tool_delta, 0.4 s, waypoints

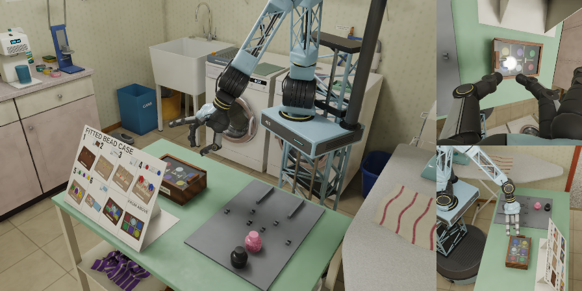R -63 639 1080, -43 90 3, -74 -37 57, 26, tips 0 -26 176, 30 125 157, 0 24 178, -30 125 157. Camera 1670, 1 51 86, 100 -1 0

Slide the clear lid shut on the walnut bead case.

done
